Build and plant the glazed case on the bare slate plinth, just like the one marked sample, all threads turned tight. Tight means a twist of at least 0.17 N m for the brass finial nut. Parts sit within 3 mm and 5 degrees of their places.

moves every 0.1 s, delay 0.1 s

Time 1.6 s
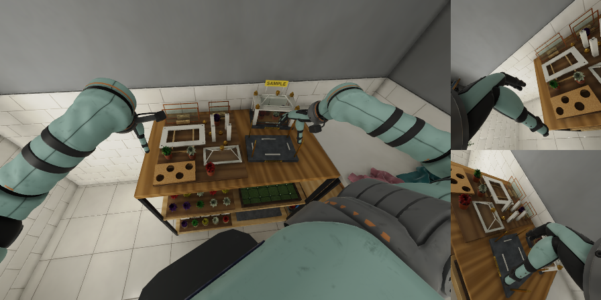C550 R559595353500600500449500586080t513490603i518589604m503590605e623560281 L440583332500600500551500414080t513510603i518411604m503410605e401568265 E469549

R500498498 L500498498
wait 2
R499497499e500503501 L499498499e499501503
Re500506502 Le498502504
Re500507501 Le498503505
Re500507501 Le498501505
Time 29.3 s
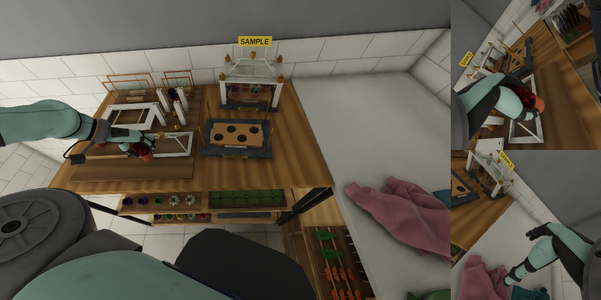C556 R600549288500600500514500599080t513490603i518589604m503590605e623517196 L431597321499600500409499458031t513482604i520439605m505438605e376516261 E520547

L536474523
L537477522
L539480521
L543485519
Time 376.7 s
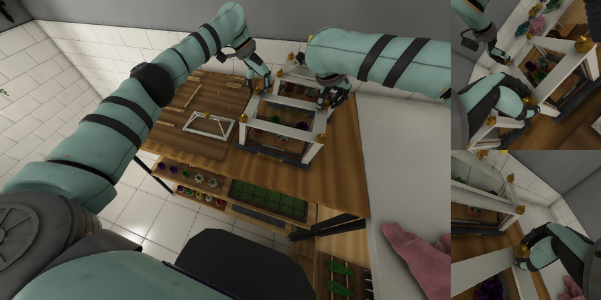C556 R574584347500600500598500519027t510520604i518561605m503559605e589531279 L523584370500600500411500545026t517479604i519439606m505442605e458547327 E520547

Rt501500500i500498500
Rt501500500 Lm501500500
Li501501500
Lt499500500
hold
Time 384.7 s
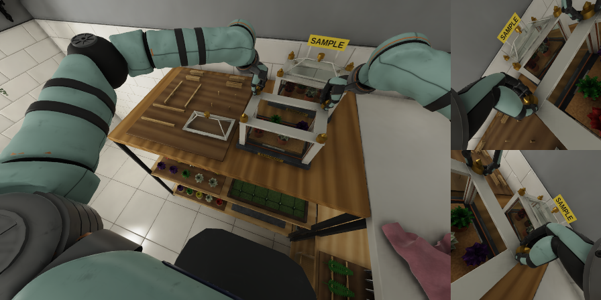C556 R573584347500600500505500600015t513528604i518556605m503557605e613546261 L523584370500600501434500425016t515475604i519445605m505447605e438534326 E520547

R502498498500513500500t503523490i499487496 L502499497500513500500t499472487i498518493m499513494
R502498498500514500500t504526488i499485495m500488496 L502499497500514500500
R503498498500514500500t505529486i499483494m500486495 L502499497500514500500t497473487
R503498498501514500500t507528486e494493506 L502498496499514500500
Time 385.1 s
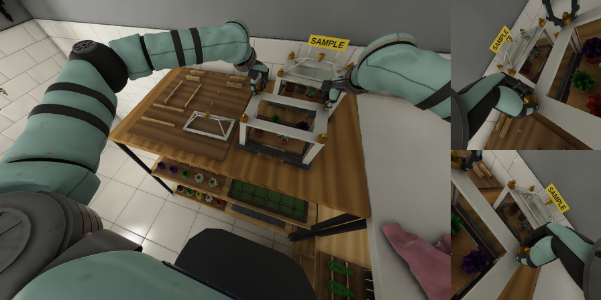C556 R573584347500600500526500597015t510528604i518554605m504558606e611544263 L523584370500600501421501439015t517474604i520444606m504448605e437536326 E520547

R504498497500514499500i498485494 L502498496499514501500
R504498497500514499500 L502498496500514501500t494474488
R504498497500514500500 L502498496500514500500
R505498496500514500500t510529486m500485494 L502498495500514500500
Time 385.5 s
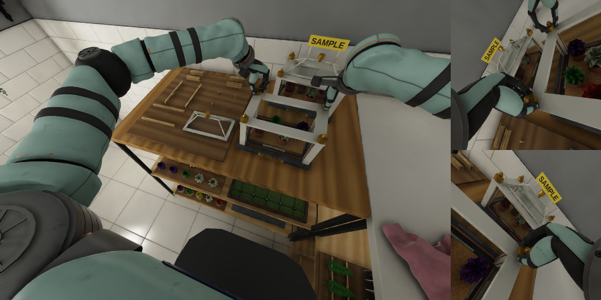C556 R573584347500600500545500589014t509529604i519553604m504558606e609541265 L523584370500600501410500457013t519473603i521444605m503449604e437539326 E520547

R505498496500515500500 L502498495500515500500t492474488
R505498496500515500500 L503498495500515501500
R505498495500515500500 L503498494500515501500t490475488m501510495
R505498495500515500500t512529486 L503498494500515501500
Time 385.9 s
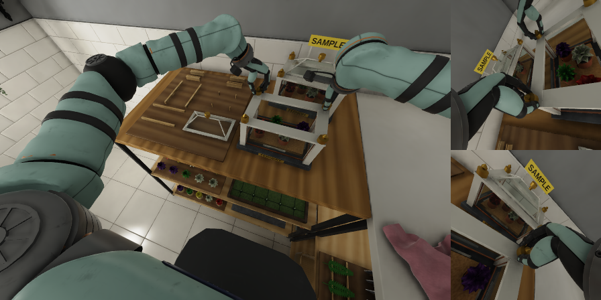C556 R573584347500600500562500578014t508529604i519553604m503558606e606539268 L524584370501600501403501476013t520473603i520444605m503450604e439542326 E520547

R505498496499515499500 L502498494500515501500t488475488i497520493
R505498495499515499500t514529486 L502498493499515501500
R505498495500515500500 L502499493499515501500t489473487i497523492m502510495
R505498495500515500500t516529485 L501499492500515501500t499477489i497524491m501510495
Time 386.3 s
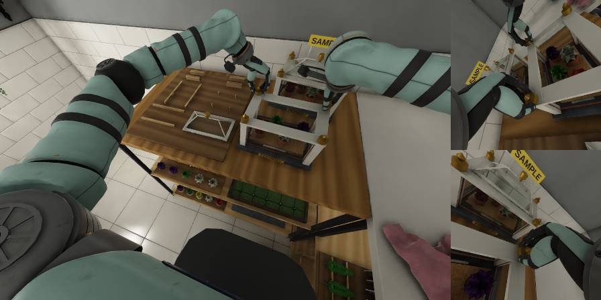C556 R573584346500600500577500564013t506529603i520552604m502558606e602537271 L524584370501600500400501497011t509470602i520442606m503452604e442545326 E520547

R505498495500515500500 L500498492500514501500t512484494i498520494m500509496
R504497494500514499500t513523491i498490497m501489496 L499498492500513501500t511489496i498517495m500508496
R504497494499509499500t505508498i499497499m500496499 L498498492501509501500t509496500i499513496m500504498
Rt500499500i500501500m500501500 L497498493t506511505i500502499m501493501
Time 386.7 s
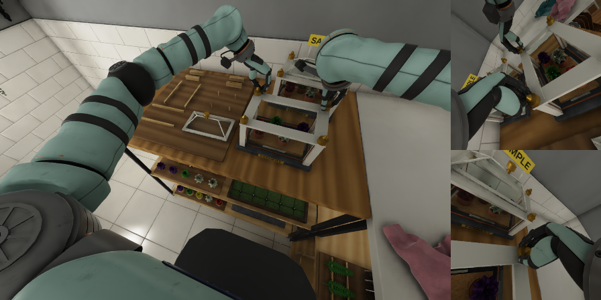C557 R572584346500600500588500547013t506528603i520551604m503558605e597534273 L524584369501600500401501517000t504458598i520447606m505455603e447546326 E520547

R504497495500502500500t499499500i499502500m500502500 L497498493500501501500t505521507i501495500m500487502
Rt499499500i499502500m500503500 Lt506524506i501494499m500488501
Rt500500499i499501499m500503500 Lt509525505i500494499m500490501
Rt501496500i500503500m500504500 Lt513522504i500497500m500496501
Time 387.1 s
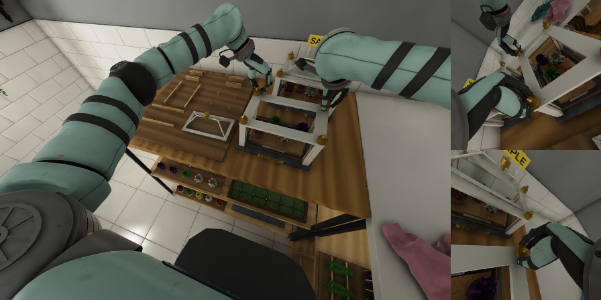C556 R573583346500600500590500544019t506525604i520555605m503559605e596534274 L524583369501600501402501520011t502467601i520443605m505444605e447546327 E520547

Rt504494500i499504500m500502500 Lt514513501m500499500
Rt505495501i498505501m501499500 L499500500t504500500
Rt505497501i498504501m501497500 Lt499494500i500501500
Ri498501501
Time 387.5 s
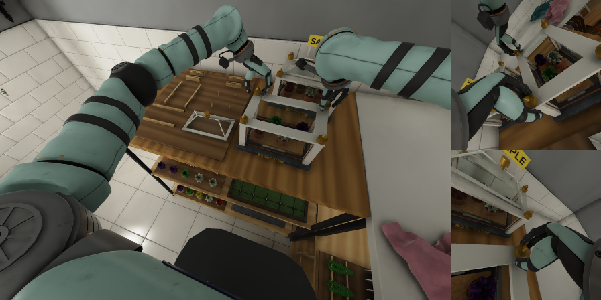C556 R574583347500600500590500544027t509520604i519560605m503562605e597534275 L523584369500600500402500520035t517488604i520440605m505441605e447546327 E520547

Rt502500500i499498500 Lt497495500
hold
hold
hold
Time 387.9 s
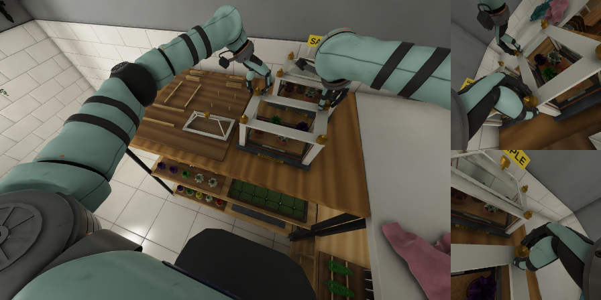C556 R574583347500600500590500544027t512520604i518560605m503559605e596534275 L523584369500600500402500520027t512481604i520441605m505441605e447546328 E520547

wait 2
R499499499500497500500 L500499497500497500500e499497500
R499499499500479500500 L499499497500479500500
R500499498500461500500 L499498498500460500500
R501498497500453500500 L499498497500453500500
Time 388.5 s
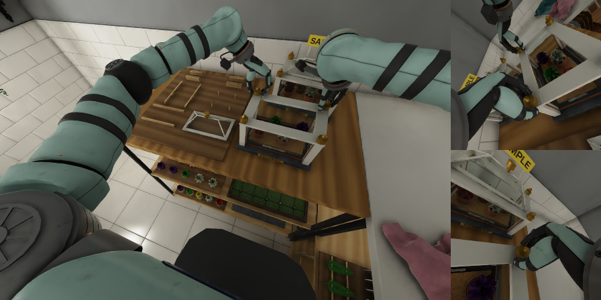C556 R573584347500600499583500556027t512520604i518559605m503559605e599536273 L523584369500600500400500506027t512481604i520441605m505441605e443545327 E520547

R501498497501452500500t501502500i500497500m500497500 L500498498500452500500t500498500i500502500m500502500
R501499498501452501500t501505500i500499500m500495500 L500499498500452499500t500496500i500505500m500504500
R501499499500454501500i500501500m500495500 L500498498501456499500t500495500m500504500
R501498499501471500500t500504500i500501500m500500499 L500498499501473500500t500495500i500499500m500499500
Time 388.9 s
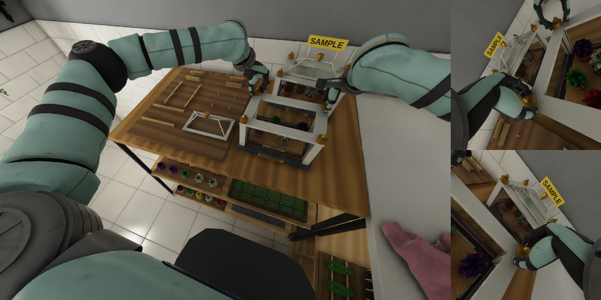C556 R573584347500600499525501597024t513521604i518559605m503557606e611544263 L523584369500600500422500438024t512479604i520443605m505442605e436534327 E520547

Rt500504500 L499498499500490500500t500496500m500499500
Rm500502500 Lt501495499i499503499m500503499
R498498499500501501500t500504499i500496499m500498500 L498499499500501499500t502484495i498511498m500509497
R499498499500506501500t501513496i500490498m500494499 L500499499500506500500t503474488i498517495m499514494
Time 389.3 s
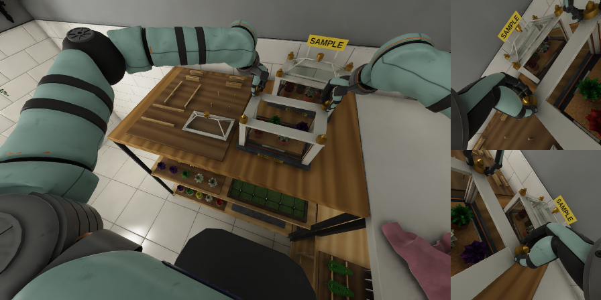C556 R574584347500600500500500600020t513525605i518560605m503557605e614546260 L523584368500600500439500421020t512475605i520443605m505443605e438531327 E520547

R499499499500511500500t502513495 L500499499500511500500t503472486i498518494m499514494
R499498499500513499500t502516494i499490497m500493497 L499498499500513500500t504471486m499514494
R499498499500513500500t503519493i499489497 L500498498500514500500m500513495
R500498499500513500500t504520492i499487496m501493497 L500498499500514500500t502472487i496517494
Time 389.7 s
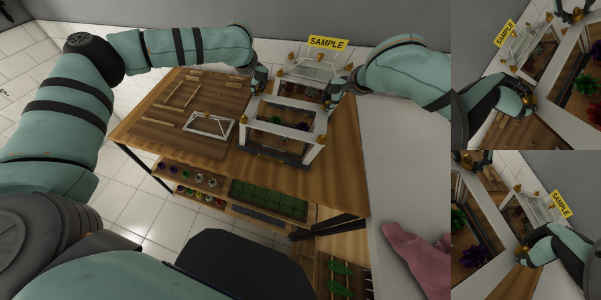C556 R574584347500600500514500599016t512527604i518557605m503555605e613545261 L523584369500600500429500430015t513473604i521445605m504446604e436533327 E520547

R500498499500514500500t506522491i499487496m501492497 L500498498500513500500
R500498499500514500500t507525489i499485495m501491497 L501498498500513500500
R501498498500514500500t508527487i499484494m500490496 L501499498500514500500
R501498498500514500500t509528487m500489496 L501498497500514500500
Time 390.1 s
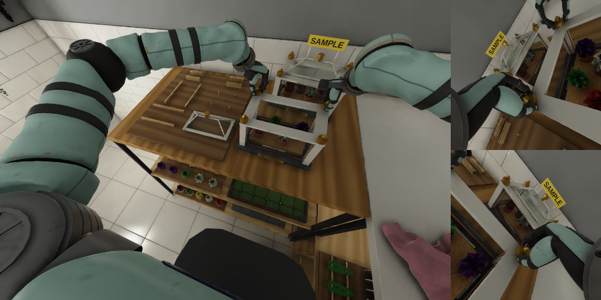C556 R574584346500600500534500594015t509527604i518555605m504556605e611543264 L523584369500600500416500446014t516473604i521445605m504447604e435536326 E520547

R501498498500513499500t511528487i498484494 L501498496500514500500t496473487i497518493
R501498498500513499500 L502499496500514500500
R502498498500514500500 L502498496500514501500
R502497498500514500500t514528486 L502498495499514501500t492473487i497519493
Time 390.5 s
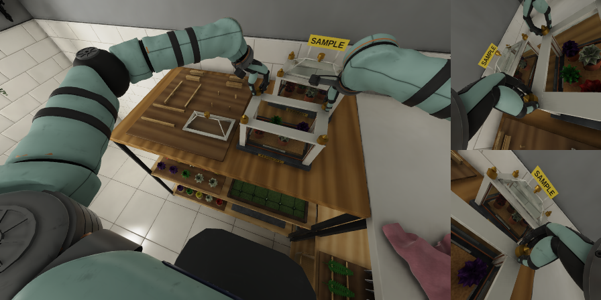C556 R574584346500600500552500585014t506528603i519554604m503556605e608541266 L523584369501600501407501464013t519472604i520444606m503448604e436539326 E520547

R501497498500514500500 L502498495499515500500
R501498497500514500500 L502498494500515500500t489474487
R501497497500514500500t516528486i497484494m501492496 L502498494500514501500
R501497497500514500500 L502498493500515501500
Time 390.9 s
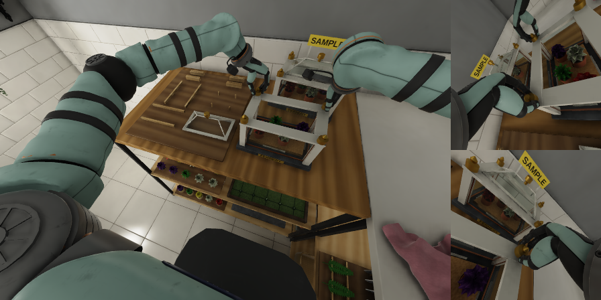C556 R574584346500600500568500573013t505529603i520555604m503553605e605539269 L523584369501600501401501484013t521472603i519443606m503450604e438542326 E520547

R501497497501514500500t519528486 L502498493500515501500t487474487i499521492
R499497499501514500500 L502499493499515500500
R498497499500514500500t517527486m500496498 L502499493499516500500t496474487i499519493m502509494
R498497499500514500500 L502498492499516501500
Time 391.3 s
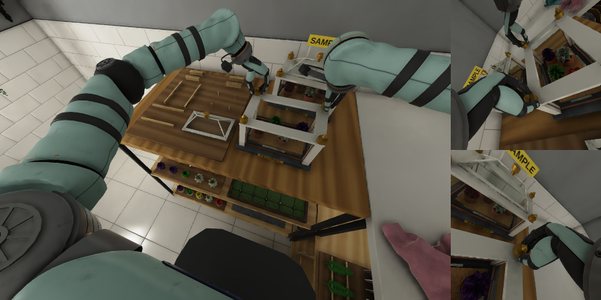C556 R574584346500600500582500557010t507529603i517555604m504550603e601537272 L522584369501600501400501504012t521472603i520443606m503450604e441545327 E520547

R498497500500514500500t518529485i499479492m500496499 L501498492499515501500
R498497499500514500500 L501498492500515501500
R498496500501513500500t506520492i501486496m500497500 L501498492500515501500t495480492i498514496m501505497
Rt500505498i502496499m500501500 L502498493499510500500t496493498i500504499m500501499
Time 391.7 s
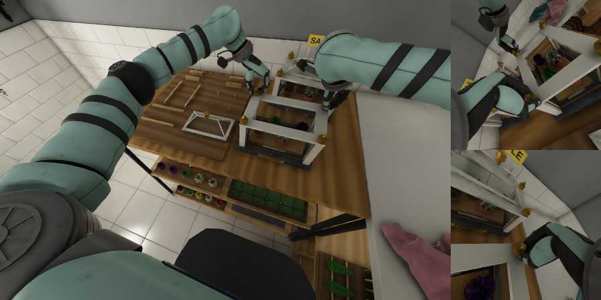C556 R574584345500600500592500538003t509533602i514553604m504545601e596534275 L522584369500600501403500525010t526472603i520444605m504453603e447546327 E520547

R498496501500502501500t498496500i502502500m500503500 L502497493t497500500i501499500m499497501
Rt500493501i501503500m500504500 L501497494500501501500t496501500i501497500m499495501
R498497499500500500500t501493501i500503500m500504500 Lt496501500i500496500m500494502
Rt501495501i500503500m500504500 Lt497500500i500496501m500496501
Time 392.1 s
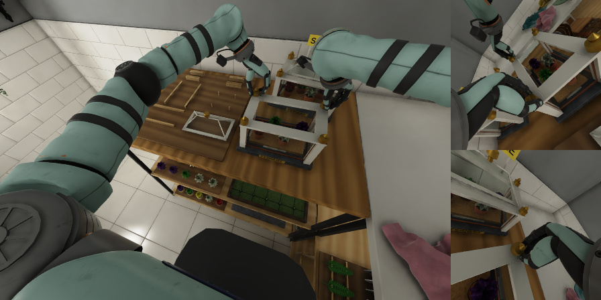C556 R574584346500600500595500532007t506532602i516556604m503547601e594533276 L523584368501600500406501533014t527475603i520444605m503452603e450546327 E520547

Rt501495501i500504500m500504501 Lt498502500i500496501m500495501
Li500499500
Rt501494501m500503501 Li500501500m500498500
Rt503495501i501500500m500504502
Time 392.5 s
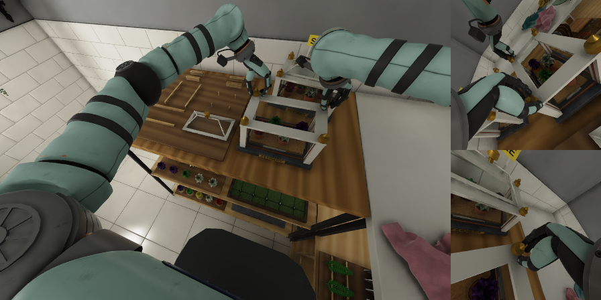C556 R574583346500600500595500532017t507526603i516560605m503552602e594533277 L523584368500600500406500533021t526477603i520440606m503447604e450546327 E520547

Rt504495501m500505502 Li500501500
Ri501498501m500505502 Lt498500500
Rt503498501
Rm500502501 Lt498499500
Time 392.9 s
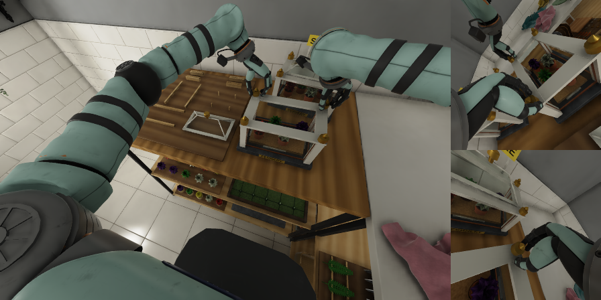C556 R574583346500600500595500532025t511521604i517560605m503557604e594533277 L523584368500600500406500533021t525478603i520441605m503446604e450546327 E520547

hold
Rt500497500i500503500m500503501
Rt500495500i500505500m500505500
Lt499498499
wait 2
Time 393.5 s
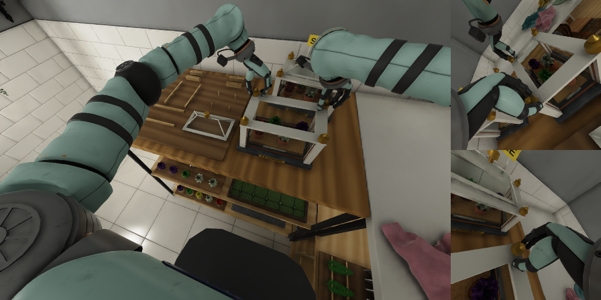C556 R574583346500600500595500532034t512516604i518563606m503563605e594533277 L523584368500600500406500533021t525478603i520441605m503446604e450546327 E520547

hold
R500497498 Lt499498500
R500492498 Lt499497500
R500488499
R500487499 Lt499496499
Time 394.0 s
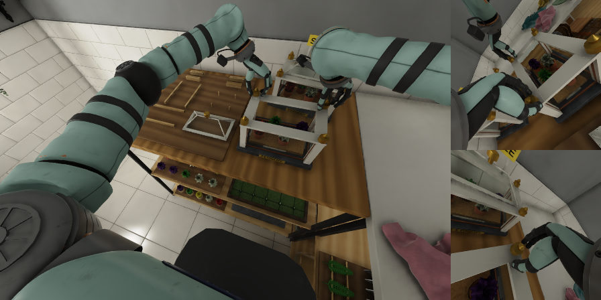C556 R574582346500600500595500532036t512515604i518564606m503564605e594532276 L523584368500600500405500533021t525478603i520441605m503446604e450546327 E520547

R500487498
Lt499496499
hold
Lt499496499
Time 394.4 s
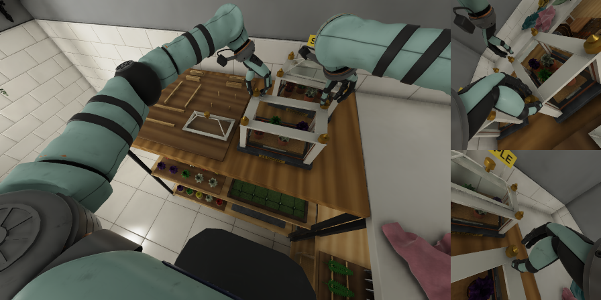C556 R574578346500600500595500532036t512515604i518564606m503564605e594530276 L523584368500600500406500533020t525477603i520441605m503446604e450546327 E520547

R500498499
R500499499t500504500i500496500m500498500 Lt498495499
R500504502i500497500m500499500 Lt498495498
R500509505t501514497i500491498m500496499
R500511504t500501500i500498500m500499500
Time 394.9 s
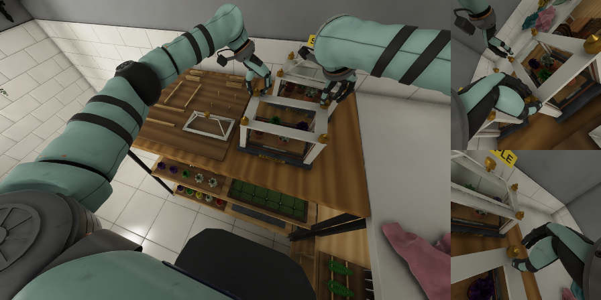C556 R574579347500600500595500532032t512517604i518561606m503563605e593531277 L523584368500600500406500533020t525476602i520441605m503446604e450546328 E520547

R500510500t501510498i500492498m500496499 Lt499495499
R501506498t500495502i500503501m500499501
Rt500496501
Rt500494501
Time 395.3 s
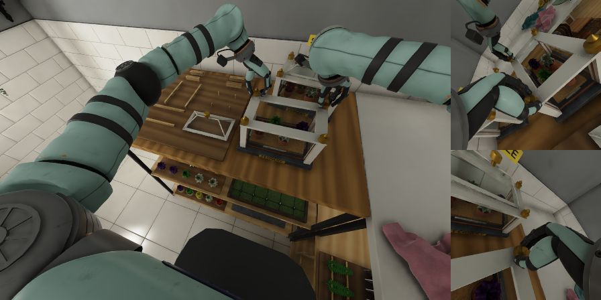C556 R574583348500600500595500532022t513523604i518557605m503560604e593534277 L523584368500600500406500533019t525476602i520441605m503446604e450546327 E520547

Rt500497500 Lt498495499
Rt500500499i500499500m500499500
R499498499t500501500i500499500 L499498498
R498498499500497500500 L498499497500497500500e496497500
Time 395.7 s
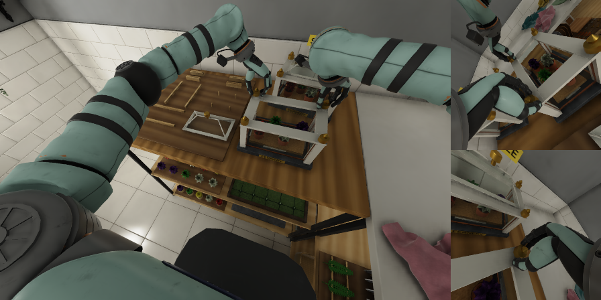C556 R574584348500600500595500532028t513519604i518559606m503560605e593534277 L523584368500600500406500533019t525476602i520441605m503446604e450546327 E520547

R498499499500479500500 L498499498500479500500
R499499498500461501500 L498498498500461500500
R500498497500453501500 L499498497500454500500t500496499
R501498497501452500500t500503500i500496500m500497500 L500499497501452500500t489504502i500503500m502497501
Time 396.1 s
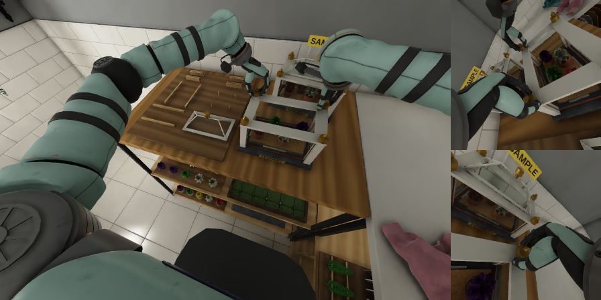C556 R573584348500600499575501566027t513519605i518559606m503559605e599537274 L522584368499600500400499493017t523473602i520441605m503446604e440543327 E520547

R501499498501451500500t500505500i500498500m500499500 L500499498501452500500t489507503i500505500
R501499498500454500500t500505500 L500499498500455499500i500505500m502498501
R501498499501472501500t500505500 L500498499500472499500t497498500i499502500m501502500
R500498500501491501500t500505500 Lt501483495i498507497m500508497
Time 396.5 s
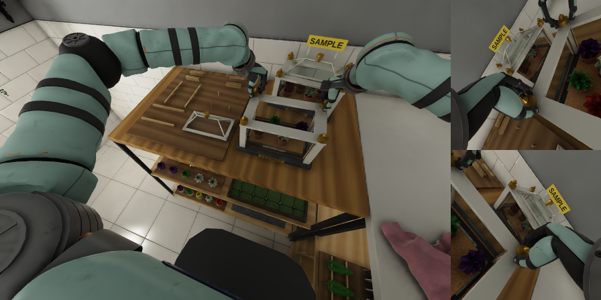C556 R573584348501600500517500599022t513523605i518558606m503558606e610545264 L522584368500600500427500432022t513479604i521445606m505443605e434533327 E520547

Rt500501500i500497500m500499500 Lt503473490i498512496m500513495
R498498499t501512496i500490497m500495498 Lt502480493i499509497m500509497
R499498499500505500500t503523490i499483494m500491497 L499498499500505500500t501480493i498511497m500509497
R500498499500511500500t504530486i499479492m500489496 L499498499500511500500t502478492i498513496m499511496
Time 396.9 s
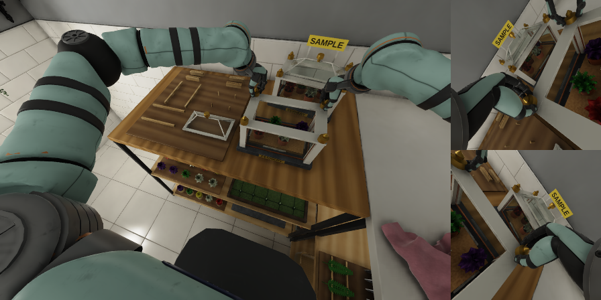C556 R573584348500600500514500599018t512526604i518556605m503556605e612546263 L522584367500600500428500431017t513475604i520445605m505445605e435532326 E520547

R499498499500513500500m501491497 L499498499500514500500t501481493i498512496m499509496
R500498499500514500500t506529486i499479492m501491497 L499498499500514500500
R500498499500514500500 L500498499500513500500t500478492i498513496m500510496
R500498499500514500500t508529486 L500498499500513500500t499475490i497514495m501512495
